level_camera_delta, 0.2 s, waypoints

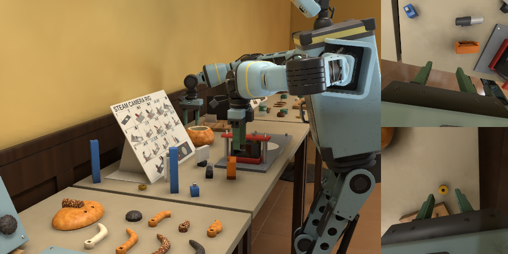R -3 473 2174, -1 100 -1, -92 -1 39, 50. L 155 378 1402, 1 100 0, 38 0 92, 59. Base. Camera 1376, 0 22 97, 100 2 0

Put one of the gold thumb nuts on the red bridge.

R501510499 L500500500
